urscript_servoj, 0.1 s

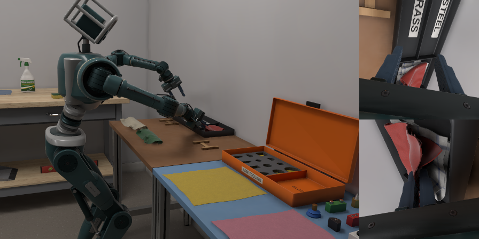R joints 67 15 -90 71 16 -41 -11, 671 2 44, 81 26 -53, -54 -3 -84, 4. L joints 103 44 -106 97 71 -63 -31, 596 214 174, 54 0 -84, 84 0 54, 51. Torso joints 366. Base. Camera -225 -1730 526, 38 90 -23, 92 -39 3
servoj([1.1770, 0.2599, -1.5658, 1.2322, 0.2750, -0.7233, -0.1906]) # right
rq_move(245) # right
servoj([1.7956, 0.7734, -1.8502, 1.6918, 1.2312, -1.0996, -0.5351]) # left
rq_move(137) # left
set_torso([0.366])
set_base([0.000, 0.000, 0.0000])

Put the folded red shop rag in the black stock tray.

servoj([1.1603, 0.2635, -1.5610, 1.2400, 0.2416, -0.7198, -0.1707]) # right
rq_move(249) # right
